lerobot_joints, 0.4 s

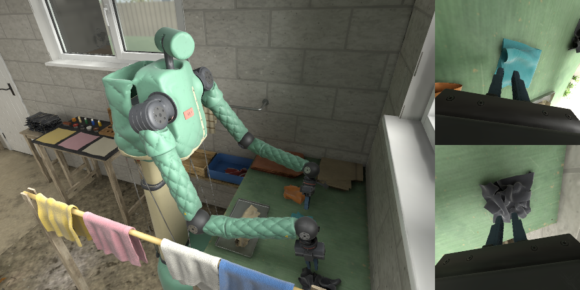R joints 19 6 0 92 3 -97 -90, 819 -301 938, 24 -4 -97, 97 0 24, 18. L joints 22 22 -32 89 55 -79 20, 752 105 870, 4 -50 -87, -14 -86 49, 19. Torso joints 943. Base. Camera 769 -1052 1974, -36 77 -53, 92 39 -6
{"right_j1.pos": 19.1, "right_j2.pos": 5.6, "right_j3.pos": -0.3, "right_j4.pos": 92.5, "right_j5.pos": 3.4, "right_j6.pos": -97.1, "right_j7.pos": -89.9, "right_grip.pos": 16, "left_j1.pos": 21.7, "left_j2.pos": 22.4, "left_j3.pos": -31.6, "left_j4.pos": 88.8, "left_j5.pos": 54.7, "left_j6.pos": -79.4, "left_j7.pos": 20.0, "left_grip.pos": 17, "t1.pos": 943.5, "forward.pos": 0.0, "left.pos": 0.0, "turn_left.pos": 0.0}

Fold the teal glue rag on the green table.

{"right_j1.pos": 19.1, "right_j2.pos": 5.6, "right_j3.pos": -0.3, "right_j4.pos": 92.5, "right_j5.pos": 3.5, "right_j6.pos": -97.1, "right_j7.pos": -89.9, "right_grip.pos": 16, "left_j1.pos": 24.7, "left_j2.pos": 23.2, "left_j3.pos": -36.8, "left_j4.pos": 94.1, "left_j5.pos": 44.2, "left_j6.pos": -87.2, "left_j7.pos": 30.1, "left_grip.pos": 17, "t1.pos": 943.5, "forward.pos": 0.0, "left.pos": 0.0, "turn_left.pos": 0.0}
